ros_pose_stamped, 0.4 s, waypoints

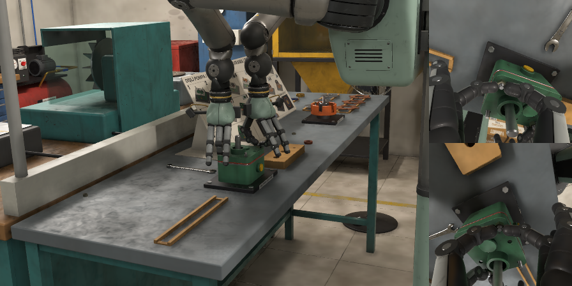R 395 -98 93, 1 -1 -100, -94 34 -1, 7, tips 0 -14 129, 23 83 143, 0 11 130, -23 88 141. L 467 1 92, 1 0 -100, 29 -96 0, 7, tips 0 14 129, 23 -86 142, 0 -10 130, -23 -88 140. Base. Camera -183 1358 511, 43 -87 -25, -90 -44 -4
right_pose: {position: {x: 0.3950, y: -0.0978, z: 0.0927}, orientation: {x: -0.574, y: 0.819, z: -0.005, w: 0.002}}
right_gripper: {position: 0.0070}
right_thumb: {thumb_x: 0.0000, thumb_y: -0.0140, thumb_z: 0.1290}
right_index: {index_x: 0.0230, index_y: 0.0828, index_z: 0.1427}
right_middle: {middle_x: 0.0000, middle_y: 0.0106, middle_z: 0.1299}
right_ring: {ring_x: -0.0230, ring_y: 0.0880, ring_z: 0.1405}
left_pose: {position: {x: 0.4666, y: 0.0009, z: 0.0925}, orientation: {x: -0.989, y: -0.145, z: -0.005, w: 0.000}}
left_gripper: {position: 0.0070}
left_thumb: {thumb_x: 0.0000, thumb_y: 0.0142, thumb_z: 0.1288}
left_index: {index_x: 0.0230, index_y: -0.0863, index_z: 0.1418}
left_middle: {middle_x: 0.0000, middle_y: -0.0105, middle_z: 0.1302}
left_ring: {ring_x: -0.0230, ring_y: -0.0883, ring_z: 0.1404}
base: {forward: 0.0000, left: 0.0000, turn_left: 0.000}

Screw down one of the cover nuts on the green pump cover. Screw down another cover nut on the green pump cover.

right_pose: {position: {x: 0.3942, y: -0.0981, z: 0.0919}, orientation: {x: -0.650, y: 0.760, z: -0.004, w: 0.002}}
right_gripper: {position: 0.0084}
right_thumb: {thumb_x: 0.0000, thumb_y: -0.0151, thumb_z: 0.1291}
right_index: {index_x: 0.0230, index_y: 0.0835, index_z: 0.1427}
right_middle: {middle_x: 0.0000, middle_y: 0.0116, middle_z: 0.1299}
right_ring: {ring_x: -0.0230, ring_y: 0.0885, ring_z: 0.1404}
left_pose: {position: {x: 0.4661, y: 0.0011, z: 0.0921}, orientation: {x: -0.971, y: -0.240, z: -0.004, w: 0.001}}
left_gripper: {position: 0.0085}
left_thumb: {thumb_x: 0.0000, thumb_y: 0.0152, thumb_z: 0.1288}
left_index: {index_x: 0.0230, index_y: -0.0864, index_z: 0.1427}
left_middle: {middle_x: 0.0000, middle_y: -0.0115, middle_z: 0.1302}
left_ring: {ring_x: -0.0230, ring_y: -0.0888, ring_z: 0.1401}
base: {forward: -0.0002, left: -0.0002, turn_left: 0.000}
